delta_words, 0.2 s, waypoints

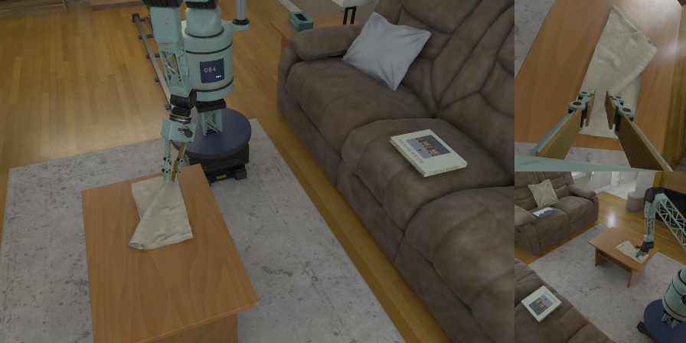R -353 1169 1275, -19 85 -49, -77 -44 -46, 24. Base. Camera 1688, 1 67 75, 100 -1 0

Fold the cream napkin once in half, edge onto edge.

R left 1 up 3 near 30 tipaway 2 cw 7 tipright 6 close 1 B500500500
